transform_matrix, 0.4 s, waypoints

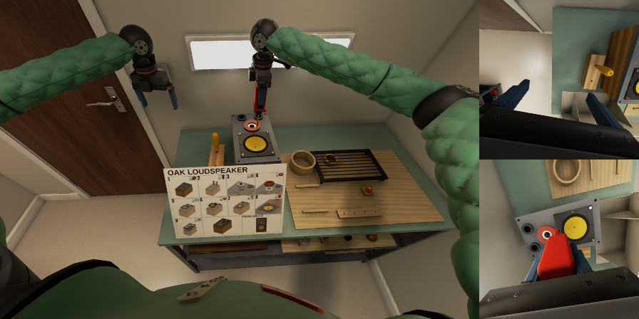R 785 20 364, 1 -1 -100, -98 -21 0, 42. L 705 390 356, 0 0 -100, 0 -100 0, 110. Base. Camera 142 14 780, 62 8 -78, 13 -99 0
right matrix: 0.215 -0.977 0.007 0.785 -0.977 -0.215 -0.012 0.020 0.013 -0.005 -1.000 0.364; gripper: 0.042
left matrix: 1.000 0.000 -0.002 0.705 0.000 -1.000 -0.001 0.390 -0.002 0.001 -1.000 0.356; gripper: 0.110
base: 0.000 0.000 0.000

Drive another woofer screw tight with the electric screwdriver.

right matrix: 0.210 -0.978 0.007 0.796 -0.978 -0.210 -0.013 -0.025 0.014 -0.004 -1.000 0.360; gripper: 0.032
left matrix: 1.000 0.000 -0.002 0.705 0.000 -1.000 0.000 0.392 -0.002 0.000 -1.000 0.355
